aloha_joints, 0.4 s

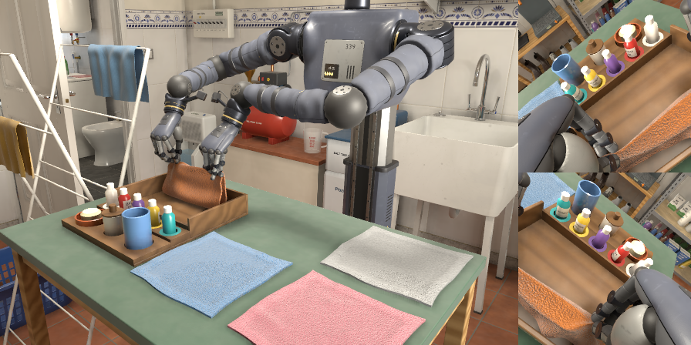R joints -11 73 -1 117 65 -57 24, 428 -374 130, -15 11 -98, 98 11 -14, 0, tips 15 38 123, 22 49 125, 4 50 123, -12 50 119, -28 49 109. L joints 67 -8 -91 87 39 -84 91, 430 -202 130, -15 -10 -98, -98 13 14, 1, tips 16 -31 124, 21 -46 124, 5 -48 122, -12 -47 121, -28 -88 110. Torso joints 809. Base. Camera 1237 634 507, -73 -61 -32, -64 77 -1
[1.178, -0.148, -1.586, 1.516, 0.675, -1.474, 1.594, 0.01, 0.016, -0.031, 0.124, 0.021, -0.046, 0.124, 0.005, -0.048, 0.122, -0.012, -0.047, 0.121, -0.028, -0.088, 0.110, -0.200, 1.281, -0.024, 2.045, 1.126, -0.991, 0.425, 0.00, 0.015, 0.038, 0.123, 0.022, 0.049, 0.125, 0.004, 0.050, 0.123, -0.012, 0.050, 0.119, -0.028, 0.049, 0.109, 0.809, 0.000, 0.000, 0.000]

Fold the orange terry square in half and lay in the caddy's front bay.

[1.168, -0.147, -1.593, 1.444, 0.713, -1.411, 1.554, 0.00, 0.020, -0.066, 0.108, 0.018, -0.028, 0.114, 0.005, -0.044, 0.120, -0.012, -0.047, 0.121, -0.028, -0.089, 0.110, -0.040, 1.212, -0.160, 1.971, 1.113, -1.057, 0.383, 0.00, 0.019, 0.068, 0.108, 0.018, 0.027, 0.114, 0.004, 0.046, 0.121, -0.012, 0.050, 0.119, -0.028, 0.049, 0.109, 0.811, 0.000, 0.000, 0.000]
